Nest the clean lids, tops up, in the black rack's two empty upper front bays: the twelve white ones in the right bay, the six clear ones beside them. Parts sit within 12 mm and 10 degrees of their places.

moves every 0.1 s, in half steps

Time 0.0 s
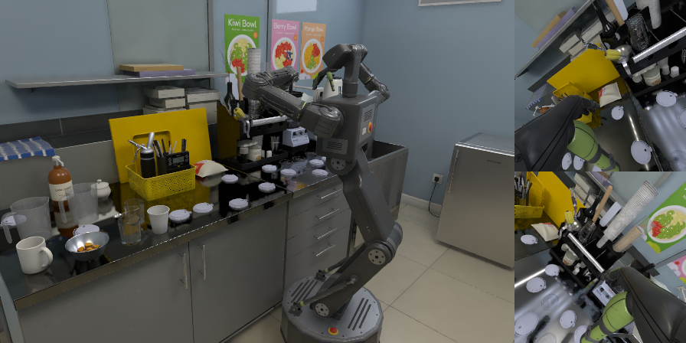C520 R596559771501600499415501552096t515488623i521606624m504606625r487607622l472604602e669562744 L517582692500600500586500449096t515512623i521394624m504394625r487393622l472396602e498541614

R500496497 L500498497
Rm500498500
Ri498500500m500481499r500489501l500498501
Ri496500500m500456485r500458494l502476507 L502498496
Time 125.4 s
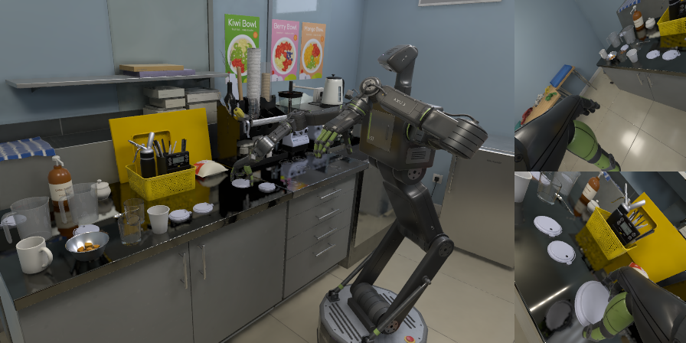C520 R486650636497599510406493534056t515498624i515595626m506543566r491541560l479540554e553587687 L563582521500600500596499529096t515512623i521394624m504394625r487393622l472396602e637556475

R535414563500468511500
R536416565500468511500
R536418565501468513500
R535418563501468513500
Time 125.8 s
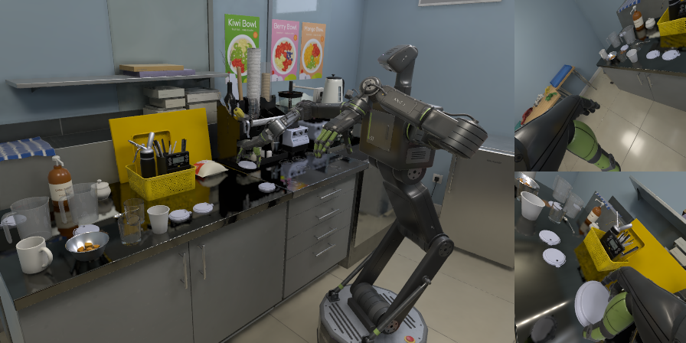C520 R493632650485599508402484511056t515498624i515595626m506543566r491541560l479540554e566578709 L563582521500600500596499529096t515512623i521394624m504394625r487393622l472396602e637556475

R536418565501468513500
R536418565501468513500
R536418565501470513500
R535418563501470513500
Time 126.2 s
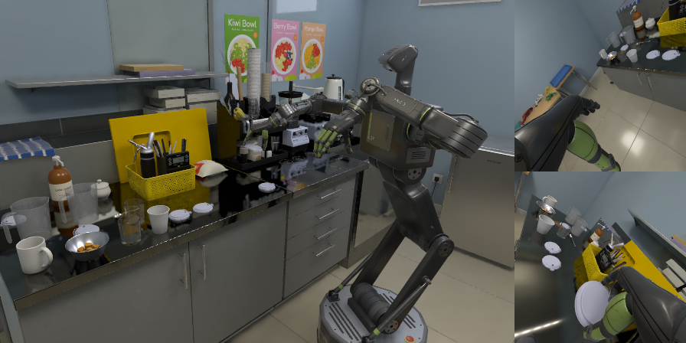C520 R500615664474596504404475488056t515498624i515595626m506543566r491541560l479540554e585572725 L563582522500600500596499529096t515512623i521394624m504394625r487393622l472396602e637556475

R535420563501470513500
R532424560500470511500
R524442543500478508500
R516462529501486504500
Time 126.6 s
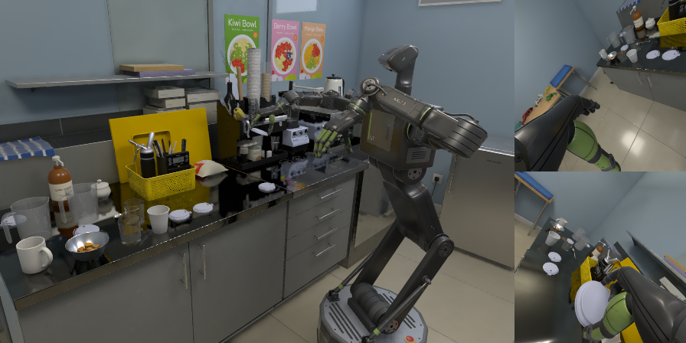C520 R506599676466594498411467469056t515498624i515595626m506543566r491541560l479540554e603570733 L564582522500600500596500529096t515512623i521394624m504394625r487393622l472396602e637556475

R508482512501492501500
hold
R501498499
hold
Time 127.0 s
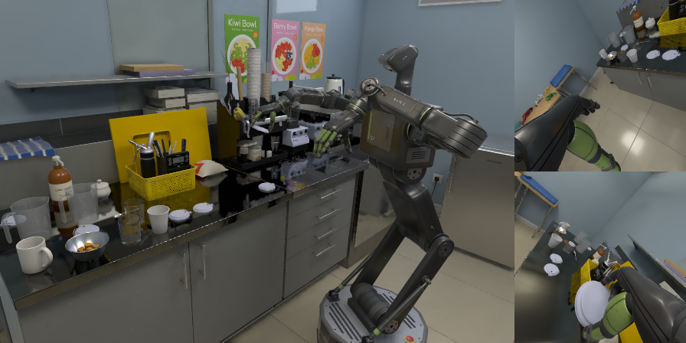C520 R506597678465594497412466466056t515498624i515595626m506543566r491541560l479540554e605570734 L563582521501600500596499529096t515512623i521394624m504394625r487393622l472396602e637556475

hold
hold
R504496499t498506501i501494501m500501500r499501499l500501499
hold
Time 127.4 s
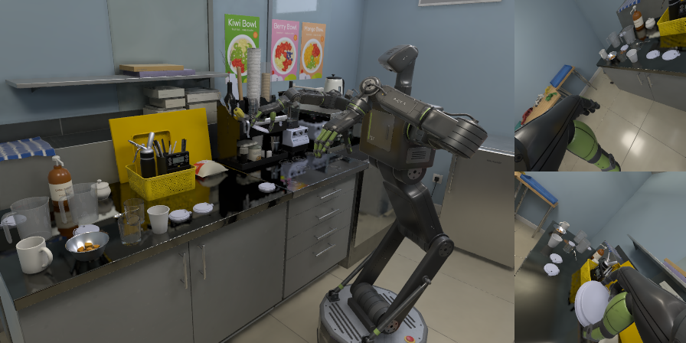C520 R506597678465594497412467466057t515498624i515595626m506544566r490541559l479540554e605570734 L563582522500600500596499529096t515512623i521394624m504394625r487393622l472396602e637556475

R503498497
R503498497t501506501
hold
hold
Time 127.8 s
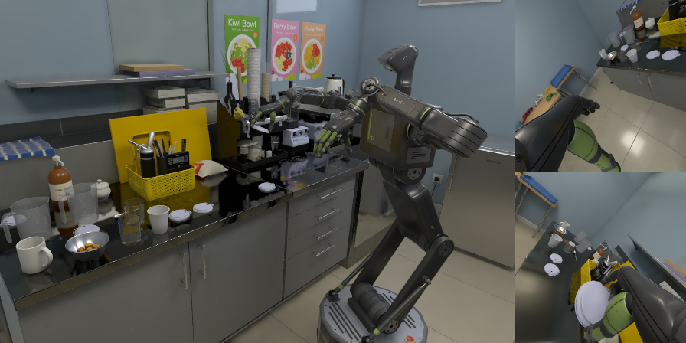C520 R506597678465594497412467466057t514498624i516595626m506544566r490542559l478541553e605570734 L563582522501600500596499529096t515512623i521394624m504394625r487393622l472396602e637556475

B499498499
B496491495
B491482490
B486472484
